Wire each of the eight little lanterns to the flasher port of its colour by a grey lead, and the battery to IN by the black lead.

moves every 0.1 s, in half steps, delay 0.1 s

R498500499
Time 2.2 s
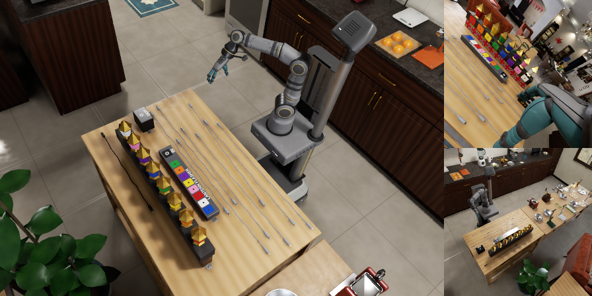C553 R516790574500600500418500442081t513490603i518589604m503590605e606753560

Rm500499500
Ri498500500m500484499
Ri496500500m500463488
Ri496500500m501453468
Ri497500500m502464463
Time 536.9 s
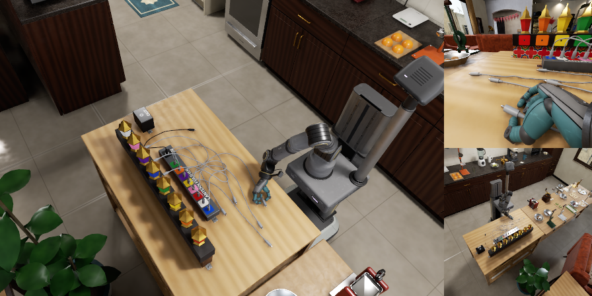C553 R572864443534573441410507456012t514522590i515557591m505537562e613762465

Rt501504500
Rt500504500i500496500
Ri500496500
Rt500501500i500496500
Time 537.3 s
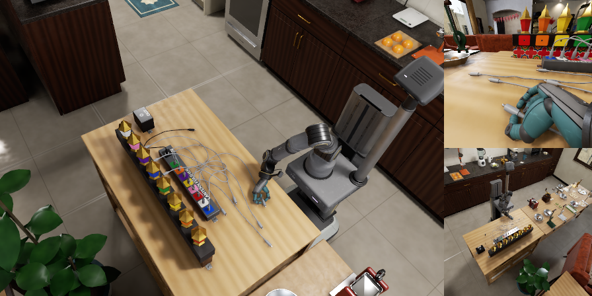C553 R572864443534573441410506457007t515525590i515553591m505537562e613762465

Rt500497500i500496501
Ri500496501
Rt500501499i499500500
Rt500505498i500498498m500500498
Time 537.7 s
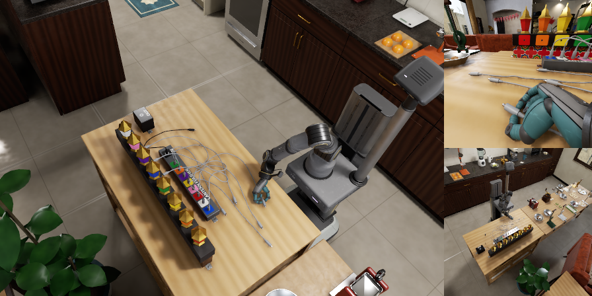C553 R572864443534573441410507457006t515524591i516549591m505537562e613762465

Rt501509497i501495497m500500497
hold
Rt501508497i501494498m500500497
Ri501494498
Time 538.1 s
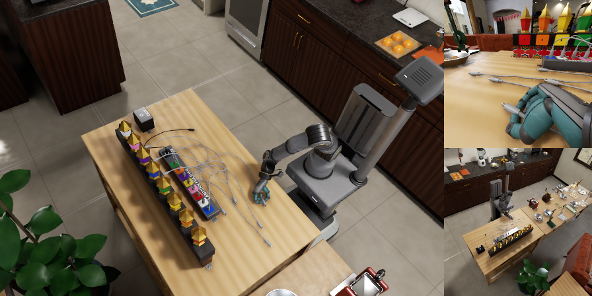C553 R572864443534573441410507456003t515527590i516549590m505537560e613763465

Rt501508497m500500497
Ri501493497
Rm500500497
hold
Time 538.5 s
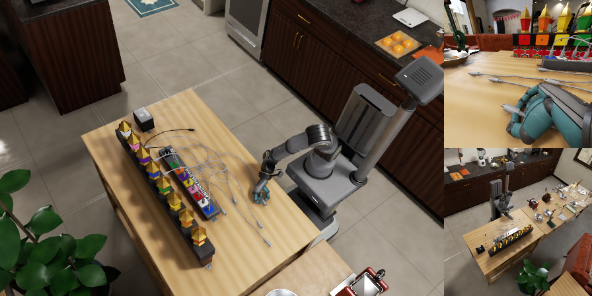C553 R572864444534573441410507457002t515528589i516549591m505537557e613763465

R500500500
R500488500t501508497i501492497m500500498
R500472500
R494446499500506500500
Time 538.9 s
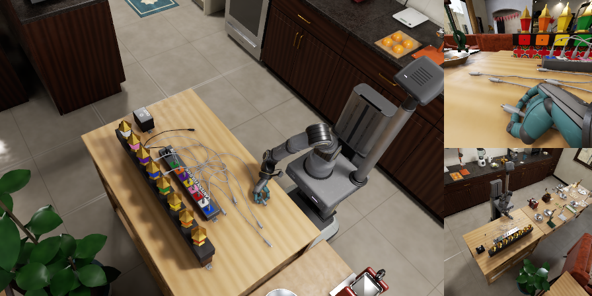C553 R572863443534573441410507457002t515528590i516548591m505537554e613762465

R487422500502510501500t501504499i501496498m500501498
R479396498501514503500t500503499m500501499
R472380497501516503500i500497498
R468372497501520503500m500500501
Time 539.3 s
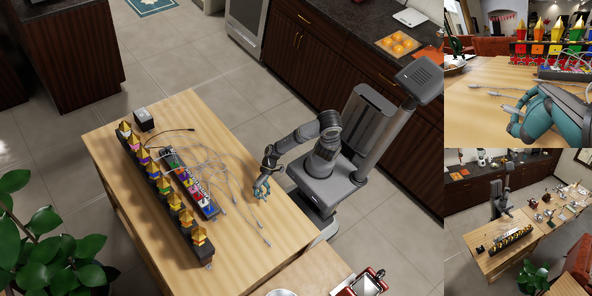C553 R570850443530574440408507462003t515528590i516549592m505538553e623754475

R459372497500526504500t501505498i501496498
R444380497499532506500t501506498i501495497
R431394495501540507500t501507497i501494496
R419422493501544507500t501505498i501494497m500500499
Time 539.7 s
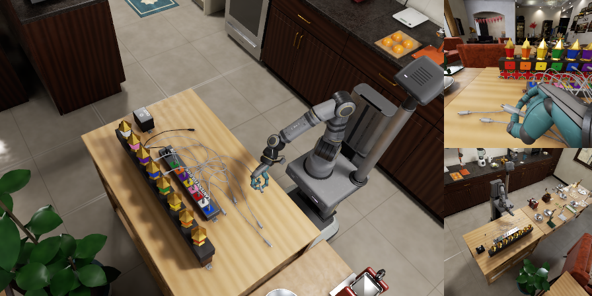C553 R562829443519574436403504476003t514528590i516549591m505538553e639750497

R413448491501548507500t501503499i501496499
R410474489500548509500i501496498
R410488489500548509500t501505498i501495497
R407496490500548509500t501506497i501494496
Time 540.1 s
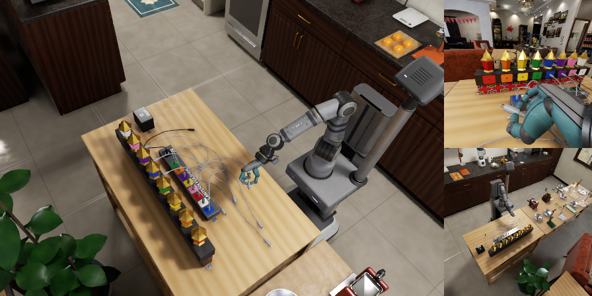C553 R547820441497575434400500503003t515528590i516549591m505538552e640750497

R407498490500548509500t501507497i501493497
R407500490501548507500t501508496i501493496e461510416
R410502489503548508500t501509496i501492495e467518395
R408498488503548508500e474528378
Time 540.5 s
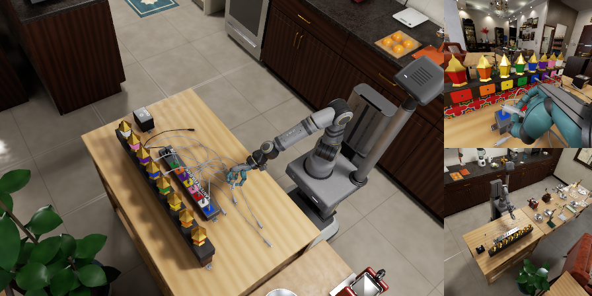C553 R531821440476575438405495531002t515528590i515548591m505538552e634750486

R406492487504548511500i502491495
R403492488502548510500
R403496488502548510500
R404498486502548510500
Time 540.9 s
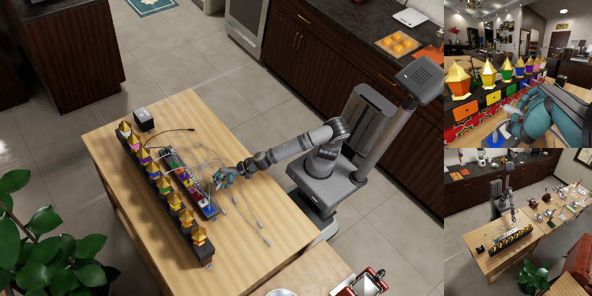C553 R517820438459574447415491552002t514528590i516548591m505538552e629755467

R406502487502548510500
R408518483501544507500
R413538482501538507500
R429560481500526504500
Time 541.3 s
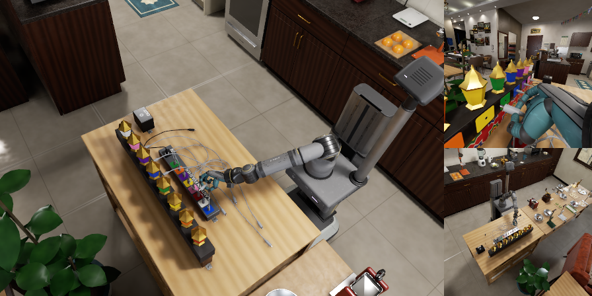C553 R499821436441572463435486575002t514528590i516548591m505538552e619766454

R449572481
R464574482499506502500
R472568484t501508497i500493496
R478558487t501505499i500495498
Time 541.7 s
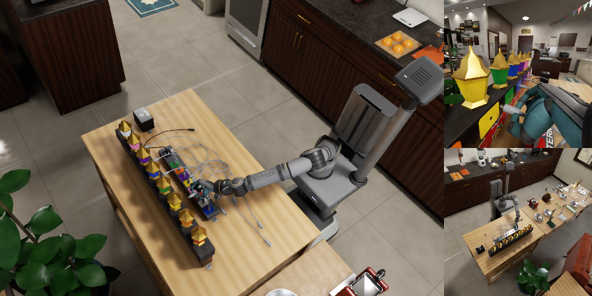C553 R490832433437571468443485581002t514528590i516548591m505538552e609779447

R483546489t501504499i500496498
R489532495m500500501
R493520496
hold
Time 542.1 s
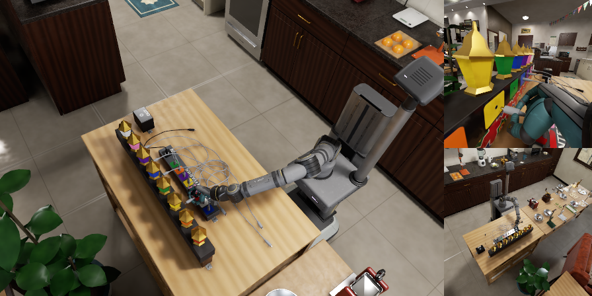C553 R487840431437571469443485581003t514528590i515549592m505538553e605786444

hold
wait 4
R502500501
hold
hold
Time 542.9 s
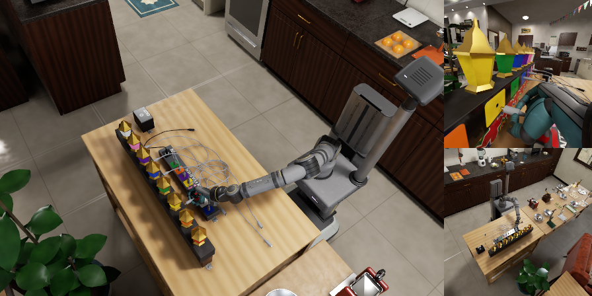C553 R487841430437571468443485581003t514528590i515549592m505538553e605787444

hold
R498500499499502502500
R496498498498502504500
R493498496497504505500
R490498497
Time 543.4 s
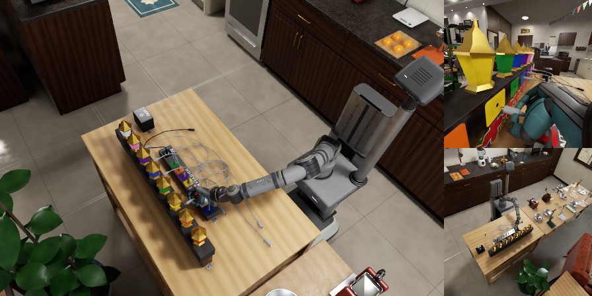C553 R487841430436570469443485581003t514528590i515549592m505538553e605788444

R491500496498502504500
R491500496
R491500496
R493498496
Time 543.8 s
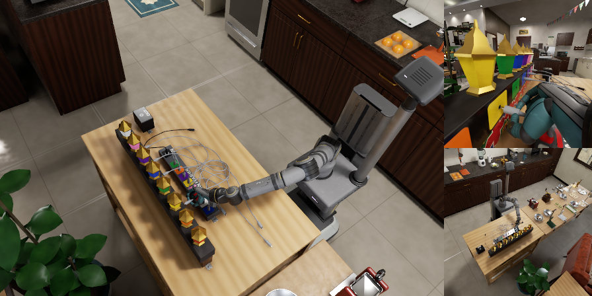C553 R486841429434569469445485582003t514528590i515549591m505538553e604790443

R495498497
Rt501505498i501495498
Rt501506498i501494498
Rt501507497i501493497
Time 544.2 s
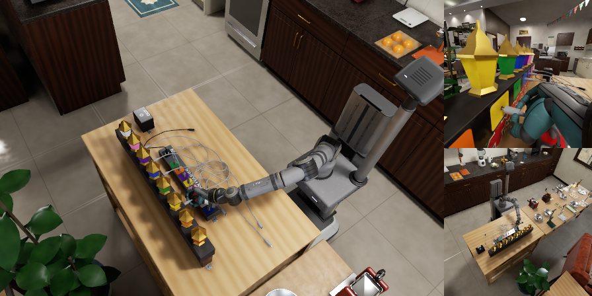C553 R485840429434569469445484582003t514528590i515549591m505538553e604790444

Rt501508497
Rt502511495i502489494
R498500499500506500500t503519489i504482488
R498498499497510501500t505526481i506476479
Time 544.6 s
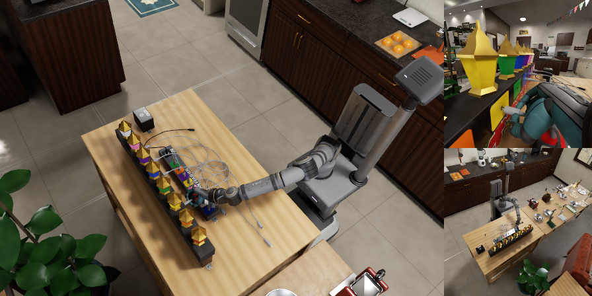C553 R485840429434569469445484582002t514528590i515549592m505538553e604790444

hold
Rt505527481
R495498497500506500500t505527480i506475478
R493500496499508502500m500500499
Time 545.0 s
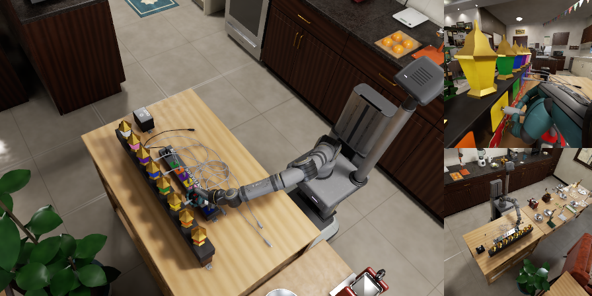C553 R485840429433568471448485584002t514529590i515549592m505538553e603791443

R489500495499510502500
R487502494499510502500
R487500494
R486500493
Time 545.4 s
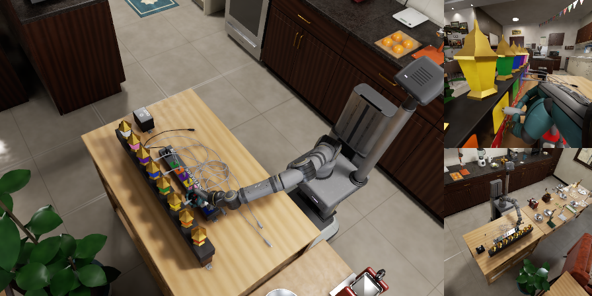C553 R484840428431567474453485587001t512530590i515549592m505538553e602794443

R486500493
R485500490
hold
hold
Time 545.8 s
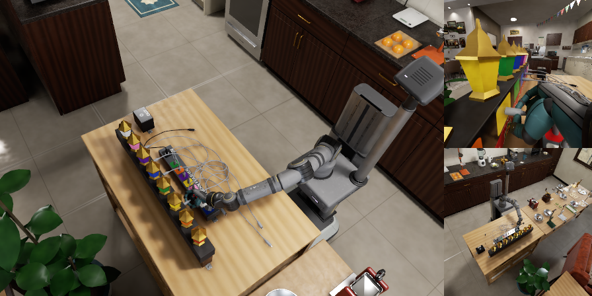C553 R483840428430567475454485588001t510530590i515549592m505538553e600796444

hold
hold
R494500499
R499500502t507521486i505478484
Rt502508496i501491496
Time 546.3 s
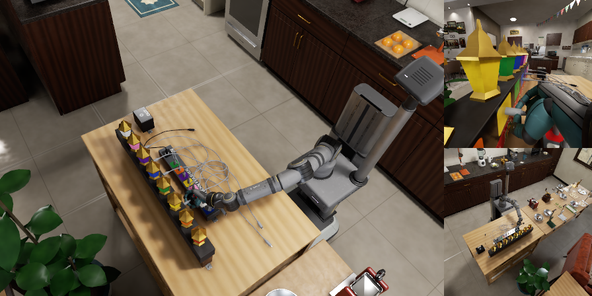C553 R483840428430567475454485588001t510530590i515549592m505538553e600796444

Rt500499500i500501500
Rt500499500
Rt500498500i500503500
Rt500498500
Rt500494500i499506500m500500501
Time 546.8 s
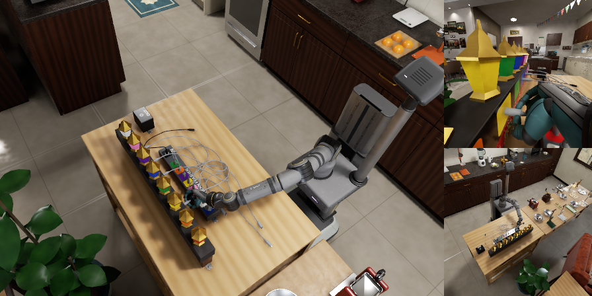C553 R483840428430567475454485588003t510528590i515550592m505538553e601795444

Rt502491501i499508499m500499505
Rt503494500i499506499
Rt504497500m500500505
R502498501m500501504
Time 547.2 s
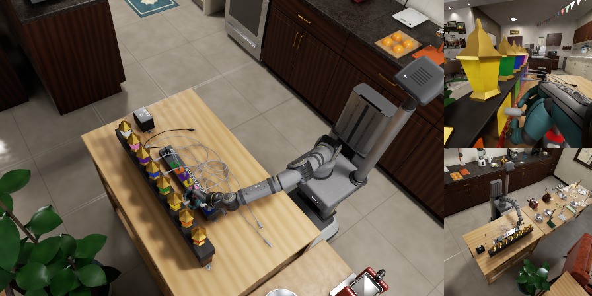C553 R483840428430567475454485588014t511521591i514558592m505537556e600795444

R507490504m500501505
R515480505m500500504
R529464514m500499505
R543452521m500499502
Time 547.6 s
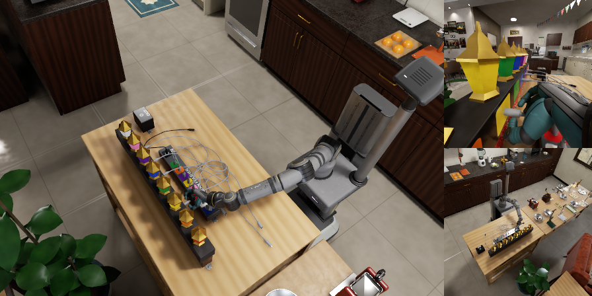C553 R484839428430567475454485588015t514520590i514558591m505538561e602794443

R557440533
R565436541m500500499
R563440544e564424514
R556448541
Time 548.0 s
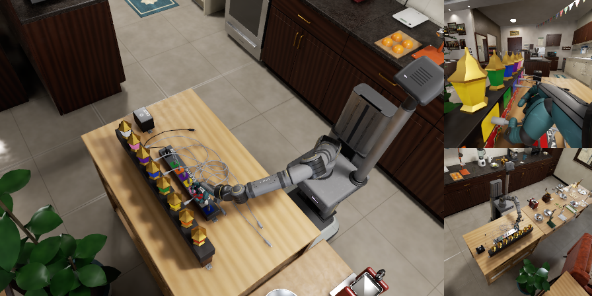C553 R492830432430567475454485587015t514520590i514559591m505537563e611782443

R542462532
R530472521
R514484512
hold
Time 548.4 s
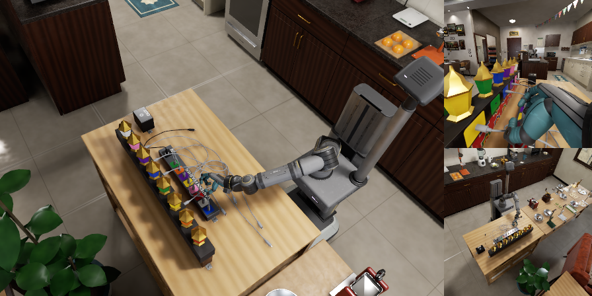C553 R501822438430567475454485588015t514520590i514559591m505537562e620773445

hold
R499500502
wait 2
B500495500
B500486500
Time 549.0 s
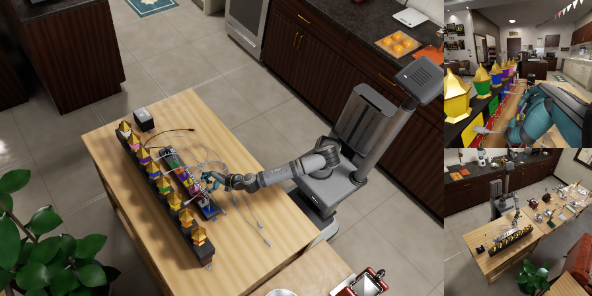C553 R501821439430567475454485588015t514520590i514559591m505537562e620772446

B500474500
B500463500
B499454500
B499446500
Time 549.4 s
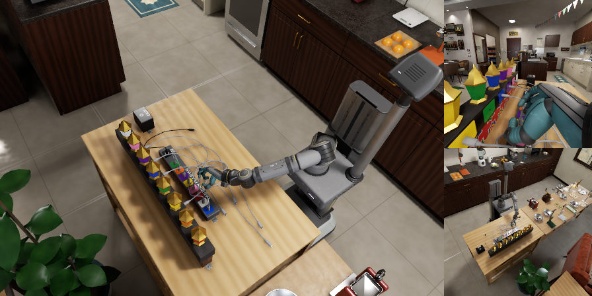C553 R496821446430567475454485588015t514520590i514559591m505537562e615772453

B499439500
B500432501
B500428501
B500426500
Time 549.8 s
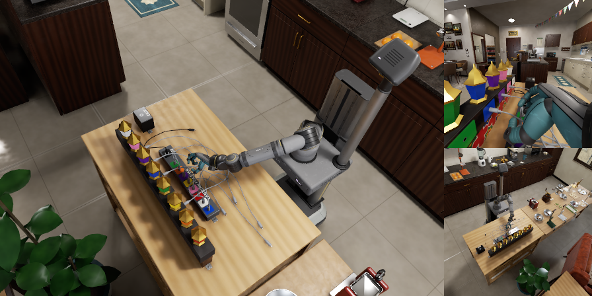C553 R483821465430567475454485588015t514520590i514559591m505537562e602772472

B499426500
B499427500
B499429501
B500434500
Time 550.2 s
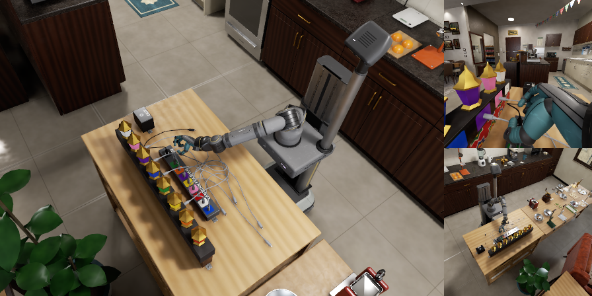C553 R466821489430567475454485588015t514520590i514559591m505537562e585772497

B500440500
B500448500
B499456501
B500465500
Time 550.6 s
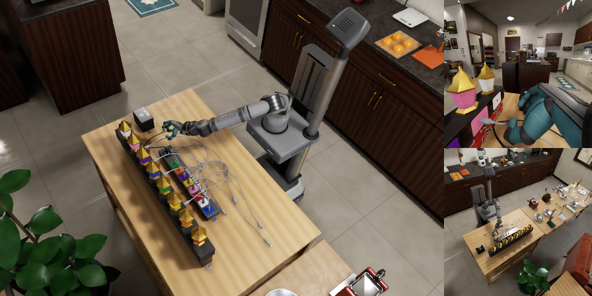C553 R453822508430567475454485588015t514520590i514559591m505537562e571772517

B500476500
B500487500
hold
hold
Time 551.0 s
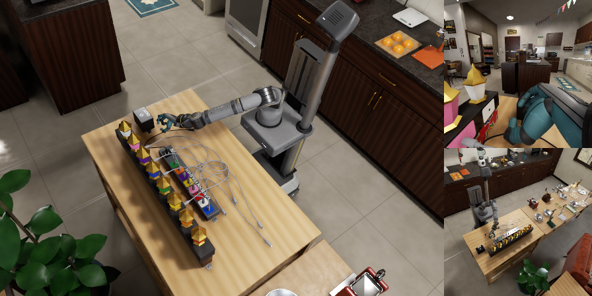C553 R446822518430567475454485587015t514520590i514559591m505537562e565772525

hold
hold
R500500500
R512500490500494500500
R526502475501488498500
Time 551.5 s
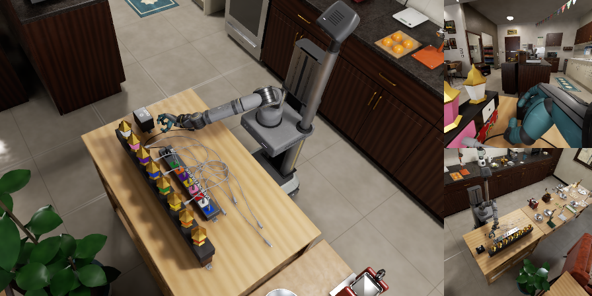C553 R446821518430567475454485587015t514520590i514559591m505537562e565772525

R549504455499480497500
R568506436500474496500
R582508420500466496500
R590510413501462494500
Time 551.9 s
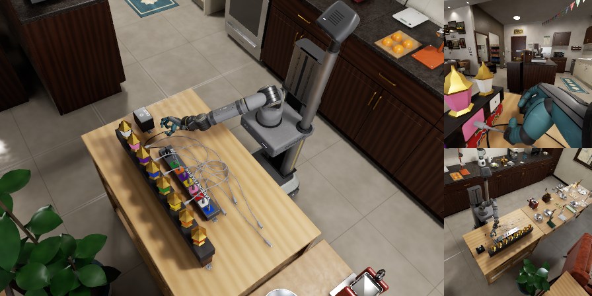C553 R453822512434568469446485583015t514520590i514559591m505537562e571770525

R594510410501460494500
R595508409501460494500
R596508407501460494500
R596508407501460494500e543478526
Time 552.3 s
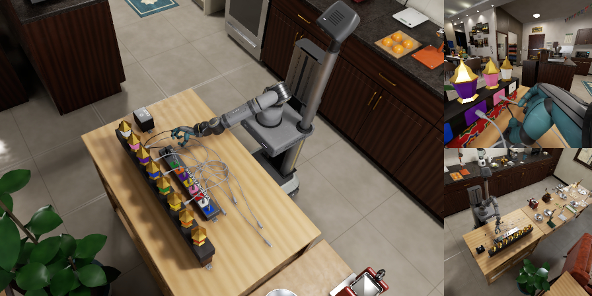C553 R469824496445570455428487568015t514520590i514559591m505537562e582766527

R595510409501460494500e536480527
R593510408501460494500e530482526
R593510408502460492500e526486520
R594508406502460492500e521488517
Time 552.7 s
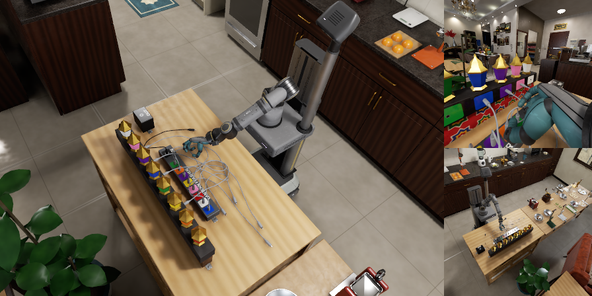C553 R486825480459572444414489550015t514520590i514559591m505537562e590763531

R594508406499460493500e515490514
R594508406499460493500
R593508408499460493500
R593508408501460494500
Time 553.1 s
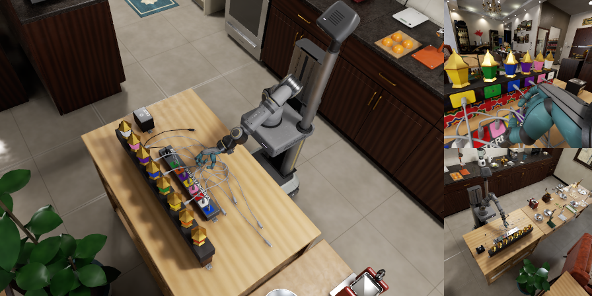C553 R500827466473574438405492531015t514520590i514559591m505537562e593761533

R593508408501460494500
R592508405501460494500
R592506405499460493500
R592508405499460493500
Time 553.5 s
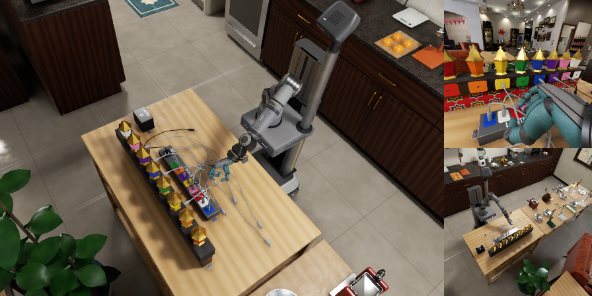C553 R519829447493575434400496506015t514520590i514559591m505537562e592761534

R594508406500458496500
R592508405500458496500
R592506405501460494500
R592508405499460493500
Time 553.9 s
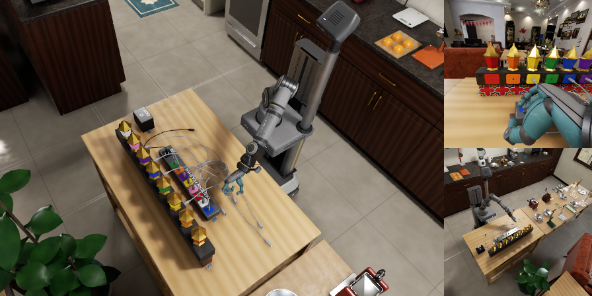C553 R536830431511575435402499482015t514520590i514559591m505537562e587762531

R592508405499460493500
R592512405499460493500
R588520410501460494500
R580534415501462494500
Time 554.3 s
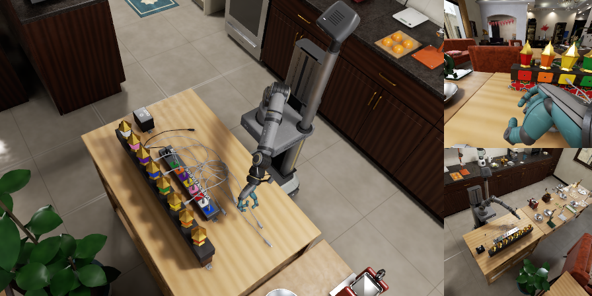C553 R552832415528575440408503460015t514520590i514559591m505537562e579767526

R566556430500464496500
R552574445498468495500
R534588463498474495500
R521590477500480496500
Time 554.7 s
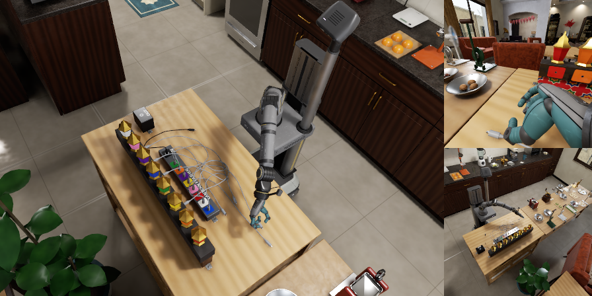C553 R565840402543574448419505441015t514520590i514559591m505537562e572779517

R512578486499486497500
R506560492501490498500
R502534496
hold
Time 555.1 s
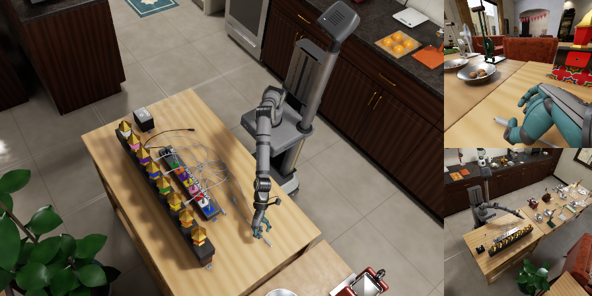C553 R569854398549573453426507434015t514520590i514559591m505537562e567790513

R500502500
hold
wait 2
R506508496
R514518489
